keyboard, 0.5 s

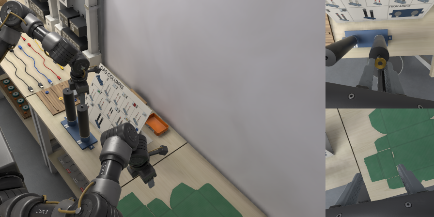R 54 923 553, 21 97 15, 59 0 -81, 70. L -241 952 935, 0 100 0, 44 0 -90, 21. Camera 1255, 9 72 69, 99 -13 0

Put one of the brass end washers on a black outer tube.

L> a3 f23 s1 i2 x21
